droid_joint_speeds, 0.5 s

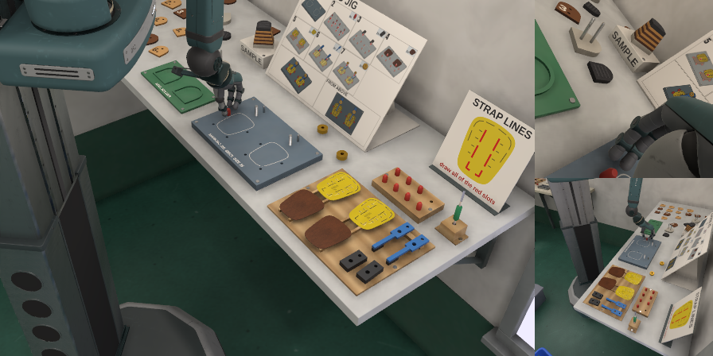R joints -66 86 101 -44 0, 232 418 861, 0 0 -100, 41 91 0, 21, tips 15 29 124, 24 65 126, 7 65 125. Torso joints 954. Base. Camera 444 -887 1823, -6 74 -67, 100 10 2

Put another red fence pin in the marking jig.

[0.37, -0.15, 0.18, -0.02, 0.01, 0.78, 0.000, 0.000, 0.000, 0.000, 0.000, 0.000, 0.000, 0.000, 0.000, 0.000, 0.000, 0.000, 0.000]
